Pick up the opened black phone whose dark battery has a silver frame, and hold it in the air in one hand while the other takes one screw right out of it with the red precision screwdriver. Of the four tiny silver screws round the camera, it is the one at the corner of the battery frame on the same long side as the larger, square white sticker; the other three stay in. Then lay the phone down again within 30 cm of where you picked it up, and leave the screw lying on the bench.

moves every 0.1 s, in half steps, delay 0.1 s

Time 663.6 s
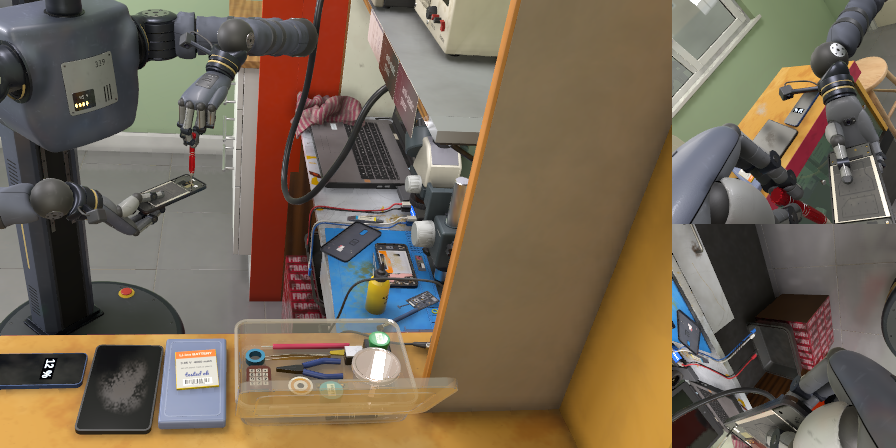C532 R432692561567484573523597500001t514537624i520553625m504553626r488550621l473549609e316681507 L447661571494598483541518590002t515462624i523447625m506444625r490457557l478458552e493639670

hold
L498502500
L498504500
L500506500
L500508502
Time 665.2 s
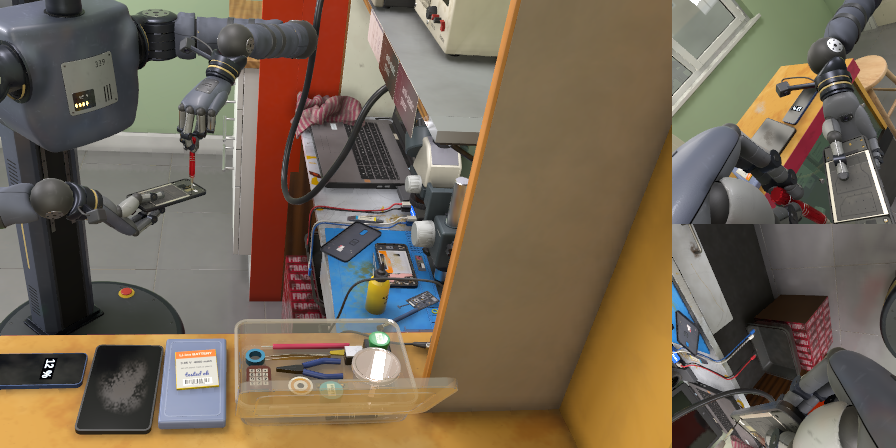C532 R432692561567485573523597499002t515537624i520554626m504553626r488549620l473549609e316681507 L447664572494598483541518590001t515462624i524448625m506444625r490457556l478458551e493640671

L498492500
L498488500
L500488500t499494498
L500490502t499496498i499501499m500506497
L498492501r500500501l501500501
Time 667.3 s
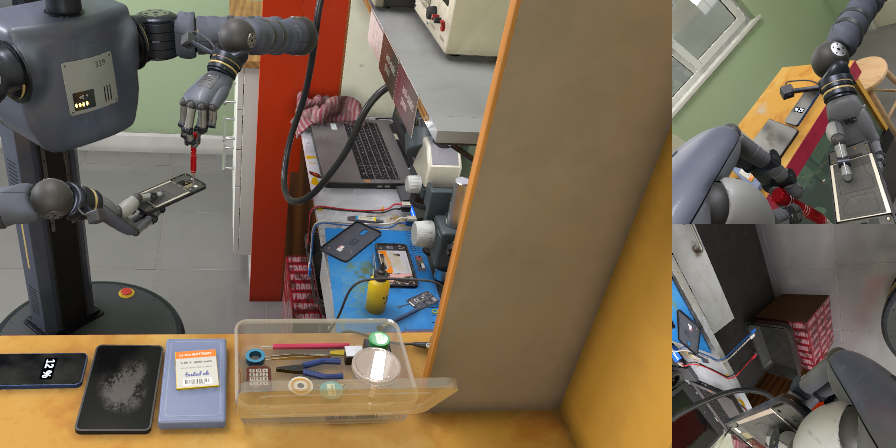C532 R432692561567484573523597500001t515537624i520554625m504553626r489549620l473549609e316681507 L447661572494598483541518590003t515463624i524446626m506445625r490457557l479458552e493638671

hold
L500502500
hold
L500502500
hold
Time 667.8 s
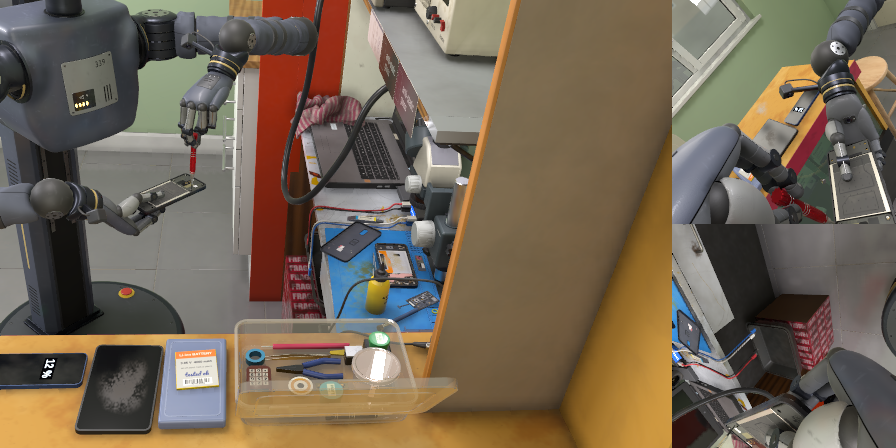C532 R432692561567484573523597500001t515537624i520554625m504553626r489549620l473549609e316681507 L447662572494598483541518590002t514463624i524447625m506445625r490457557l479458552e493639671

hold
hold
L500496500t500491497i499503499m500507497
Rr500496498 L500494500t501490497
L498494501r499500499
L498496501l500500499
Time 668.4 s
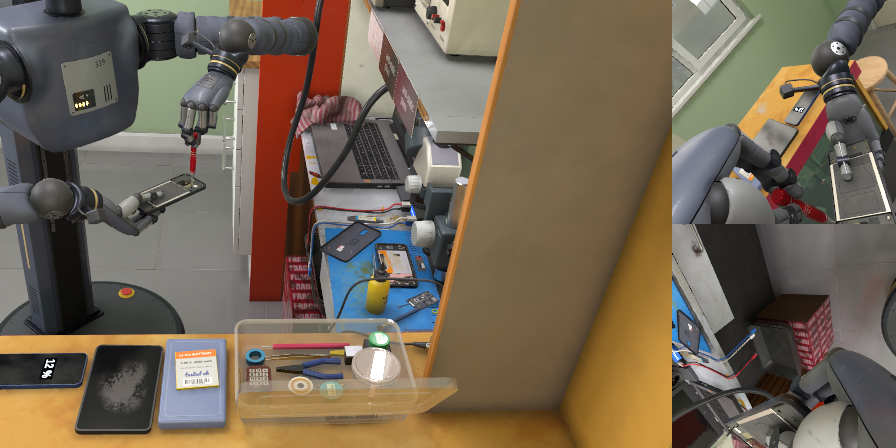C532 R432692561567484573523597500001t515537624i520554625m504553626r488549620l473549609e316681507 L448662572494598483541518590002t515463624i524447625m507445625r490457557l479458552e493638671

hold
hold
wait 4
L498500501
L498502501
L500504500
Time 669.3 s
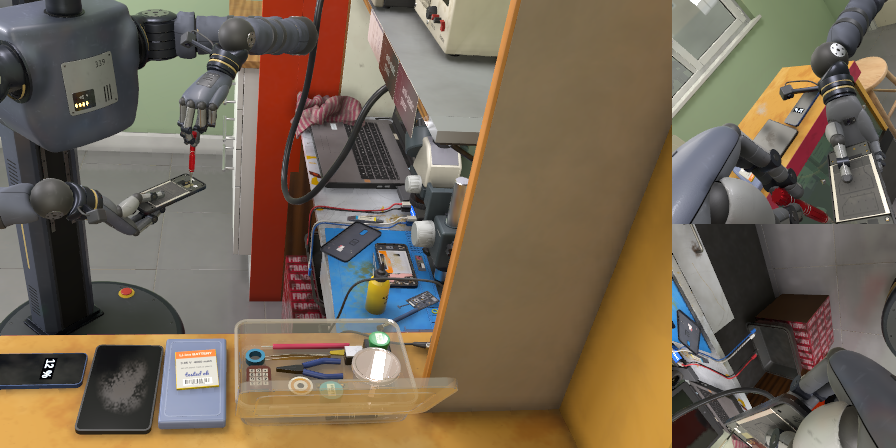C532 R432692561567484573523597500001t515537624i520554625m504553626r488549620l473549609e316681507 L447661572494598483541518590002t515463624i524447625m507445625r489457556l478458551e493638671

hold
L500500500
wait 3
L500500500
L500502500m499508496
L500504500
L500504502
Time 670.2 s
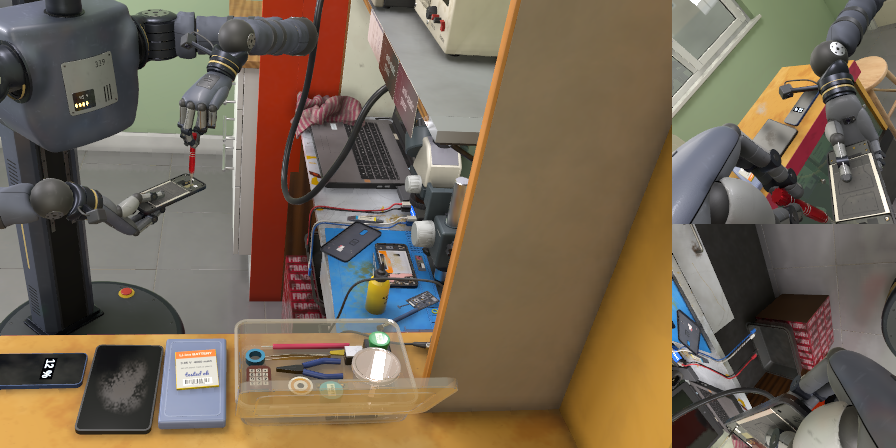C532 R432692561567484573523597500001t515537624i520554625m504553626r488549620l473549609e316681507 L447662572494598483541518590002t515463624i524447625m507445625r489457556l478458551e493639671

L500504502
L500506500
L500508500
L500508500
L500506502
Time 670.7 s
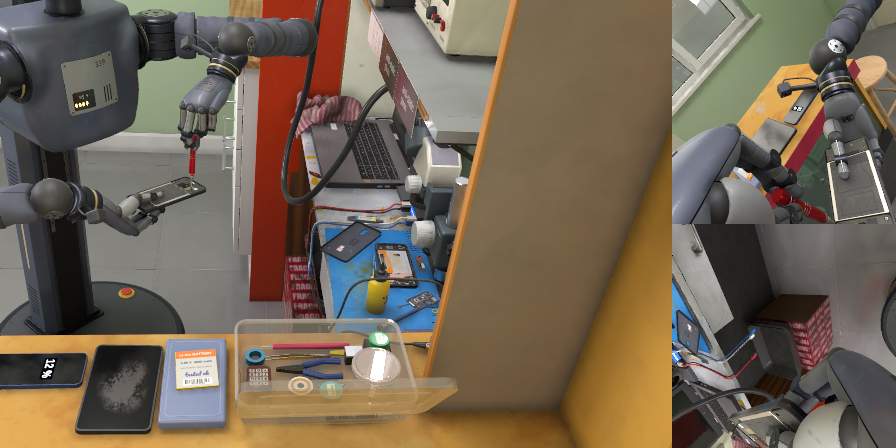C532 R432692561567485573523597499002t515537624i520554626m504553626r488549620l473549609e316681507 L447663572494598483541518590002t515463624i524447625m507445625r489457556l478458551e493639671

L500504502
L500504500t500489497
Lt500488496i499504499m499508496
Lt500486495i499505498m499509495
hold
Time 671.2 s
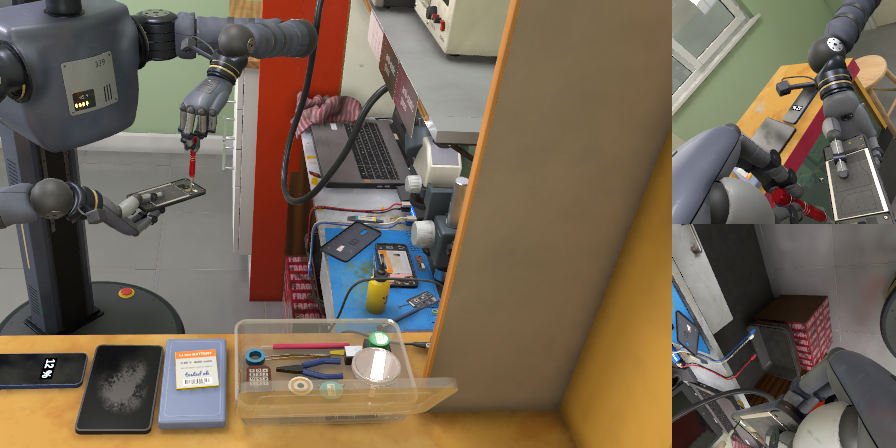C532 R432692560567485573523597499002t515536624i520554626m504553626r488549620l473549609e316681507 L447664572494598483541518590001t515462624i524447625m506445625r489457556l478458551e493640672

hold
R500498500501500496500 Lt501486495i498507497m500507497
R500498500503500495500
R500500500504500493500
R501500502504500493500
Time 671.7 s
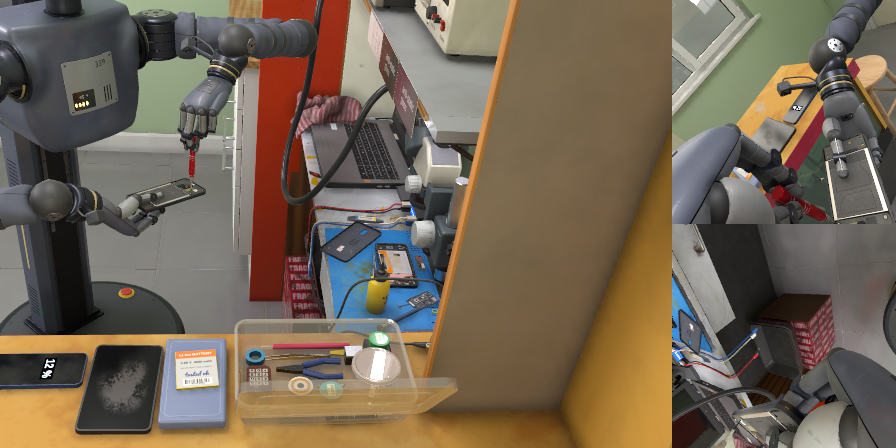C532 R432692560566483573525597500002t515536624i520554626m504553626r488549620l473549609e316681507 L447664572494598483541518590000t516461624i525447625m507446625r489457556l478458551e493640671

R501498502504500491500
R500498502504500491500
R500498502504500491500
hold
R502498500503500495500
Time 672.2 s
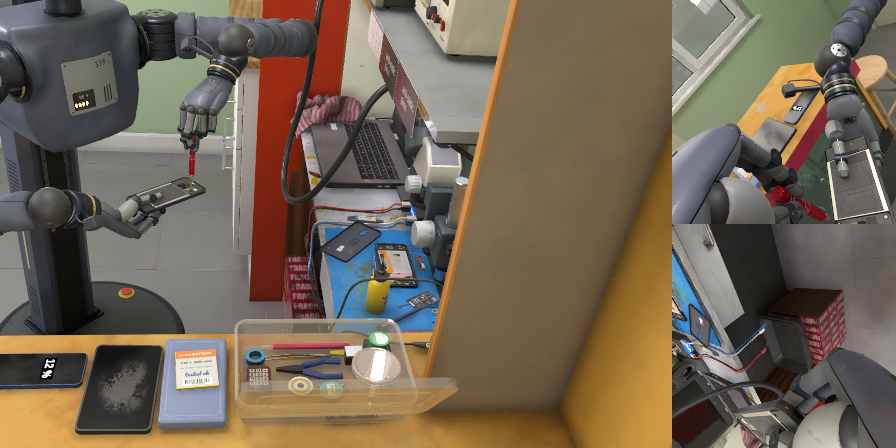C532 R432693560565477572531595503002t516537624i520554626m504553626r488548619l473549609e314682509 L447664572494598483541518590000t516461624i525447625m507446625r489457556l478458551e493640672

Rt501528487i500478489m500495497
hold
R500496502500500498500
Rm500496498
hold
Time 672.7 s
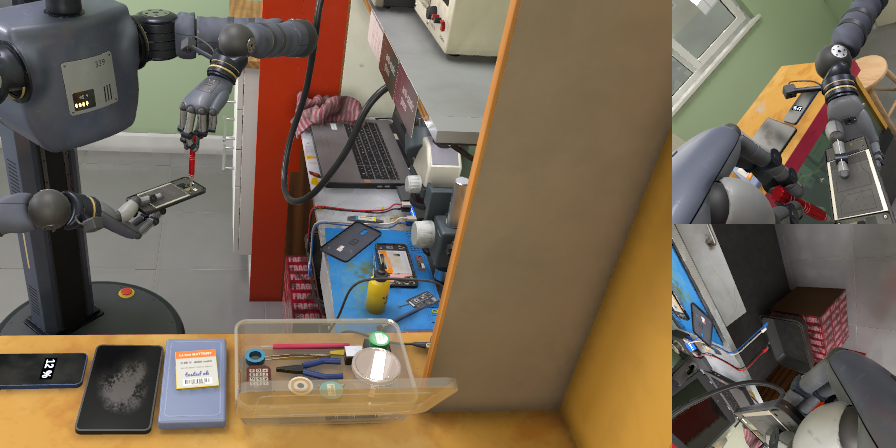C532 R432693560565476572532595503002t516537624i520555626m504553625r488548619l473549609e314683509 L447664572494598483541518590000t516461624i525447625m507446625r489457556l478458551e493640672

hold
L498504501502494500500
L498504501502488500500
L498502501502482500500
L500502500501476502500
L500504500501472502500
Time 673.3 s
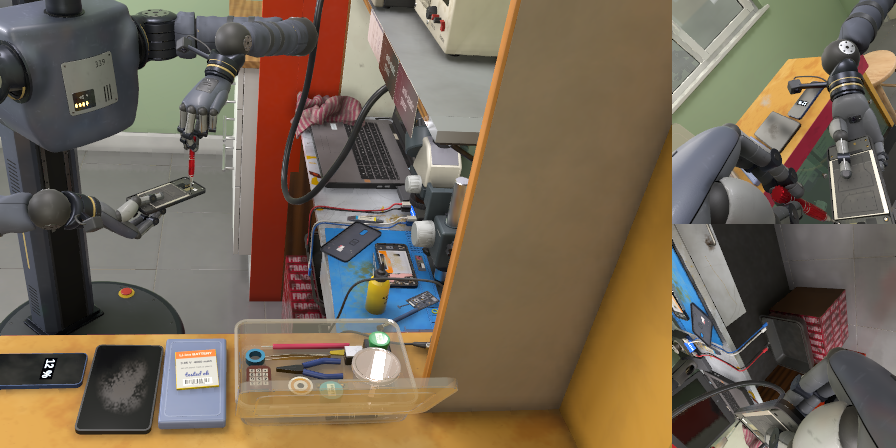C532 R432693560565476572532595503002t516537624i519555626m503553625r488548619l473549609e314683509 L447664572495598483533517593000t516461624i525447625m507445625r489457556l478458551e493639672

L500504502501472502500
Rt500527488m501497499r500498499 L498504501500472502500
L498504501500472502500
L498502501501472502500
Rm500495498 L498502500503472503500
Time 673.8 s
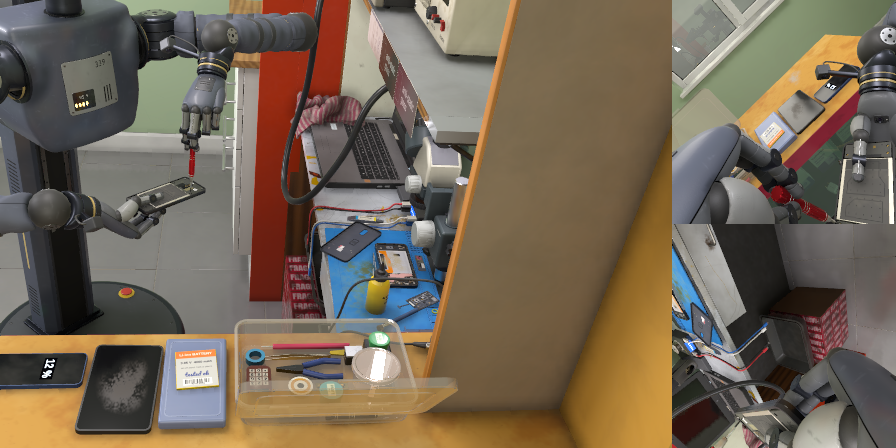C532 R432693560565476572532595503002t515537624i519555626m504553625r488548619l473549609e314683509 L447664572497598482509518598000t515461624i525447625m507445625r489457556l478458551e493636672

L498504500502474500500
L498504500502474500500e499484481
L498504501501478502500
Rt499527487m501496498 L498502500500484502500
L500504500500490500500t503486495
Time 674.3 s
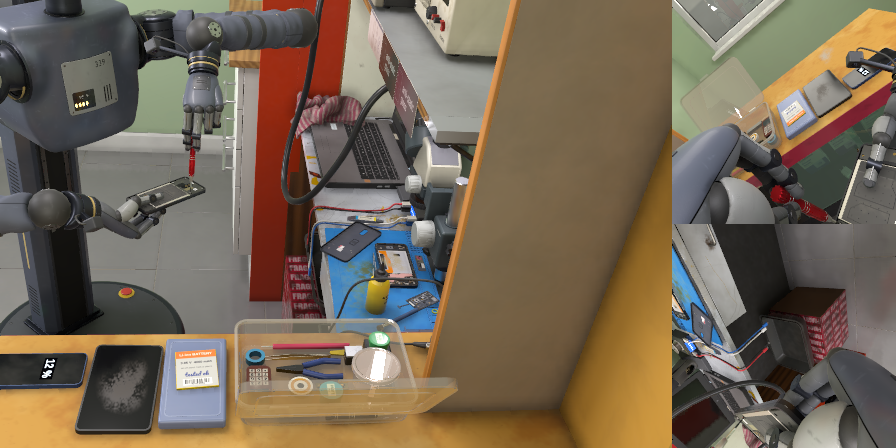C532 R432693560565476572532595503002t515537624i519555626m503553625r488548619l473549609e314683509 L447664572500599483485517598000t514461624i525447625m507445625r489457556l478458551e493632668

hold
hold
hold
L498504501502496500500
L498504501501492502500
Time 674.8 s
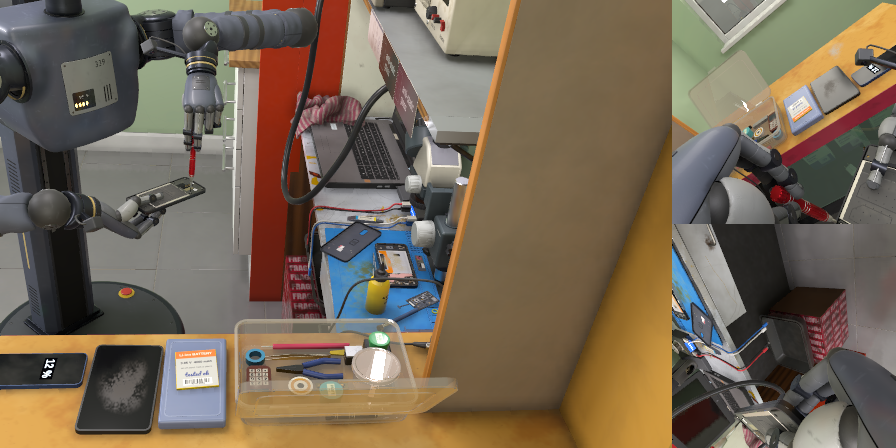C532 R432693560565476572532595503002t515537624i519555626m504553625r488548619l473549609e314683509 L447664572501599483481517597000t514461623i525447625m507445625r489457556l478458551e493632667

L498504500501488502500
L498502500502484500500t504486495m499509496
L498502500502482500500
L498504501500480500500
L498504501500484500500
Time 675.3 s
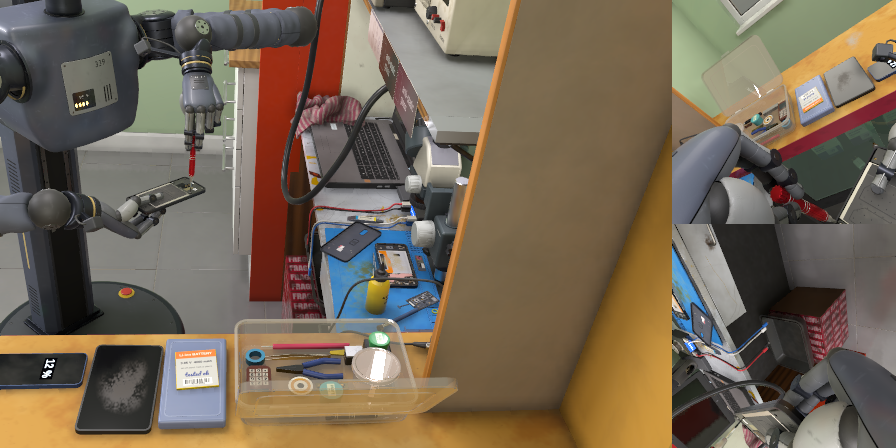C532 R432693560565476572532595503002t515537624i519555626m504553625r488548619l473549609e314683509 L447664572502599484468516593000t514461623i524448625m507444625r489457556l478458551e492630664

L498504500502490500500
L500504500502494500500
hold
Lt505486495
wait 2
L498502500502494500500
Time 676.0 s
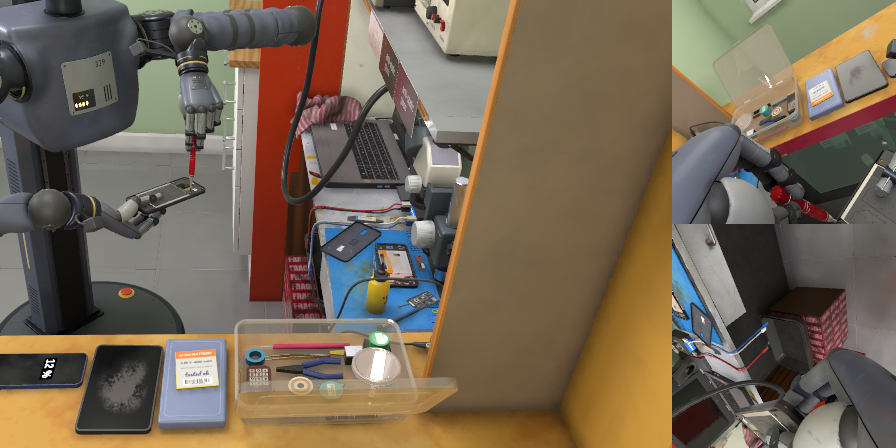C532 R432693560565476572532595503002t515537624i519555626m504553625r488548619l473549609e314683509 L447664572503599484462516591000t514461623i524448625m507444625r489457556l478458551e492629661

L498502500502488500500
L496504499501482502500e495486478
L496504499501476502500
L496502499502474500500t506486495m499510495
L498502500502474500500
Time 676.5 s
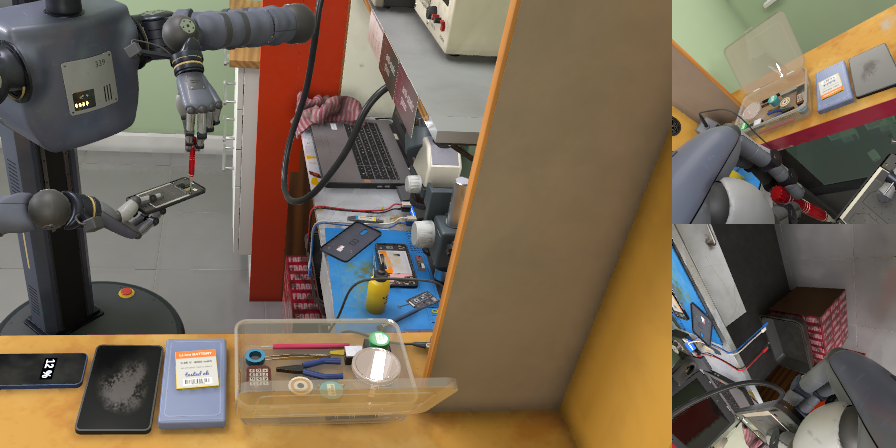C532 R432693560565476572532595503002t515537624i519555626m504553625r488548619l473549609e314683509 L447664572503599486451514586000t514461623i524448625m507444625r489457556l478458551e491626657

L498504500502472500500
L498504500502472500500
L496504499502474500500
L496502499502474500500
L496502499502474500500e484480465
